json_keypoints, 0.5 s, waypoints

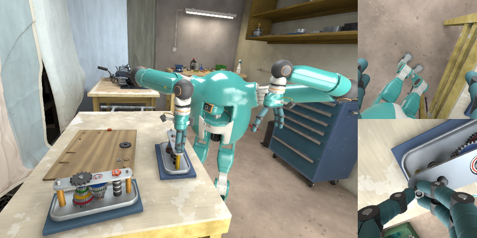R 537 -97 129, 1 0 -100, -99 -13 -1, 1, tips 0 -11 145, 12 7 147, -12 7 146. L 358 231 217, 0 0 -100, 69 -73 0, 126, tips 0 75 145, 12 -74 147, -12 -74 147. Base. Camera 1170 75 503, -90 -26 -36, -30 95 7
{"right": {"points": [536.2, -97.3, 249.0, 547.8, -95.3, 129.1, 526.8, -98.2, 128.9], "thumb": [0.0, -11.0, 145.3], "index": [11.5, 7.5, 147.0], "middle": [-11.5, 6.9, 146.3]}, "left": {"points": [358.4, 230.1, 337.5, 408.6, 177.5, 217.2, 308.3, 283.8, 217.7], "thumb": [0.0, 75.1, 145.4], "index": [11.5, -74.1, 146.5], "middle": [-11.5, -74.1, 146.5]}, "base": [0.0, 0.0, 0.000]}

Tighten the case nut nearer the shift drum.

{"right": {"points": [536.8, -98.7, 249.0, 547.4, -101.8, 129.1, 528.4, -95.6, 128.9], "thumb": [0.0, -1.8, 141.8], "index": [11.5, -1.1, 143.3], "middle": [-11.5, 1.3, 144.0]}, "left": {"points": [358.1, 231.1, 337.5, 406.9, 177.4, 217.2, 308.1, 285.0, 217.8]}}
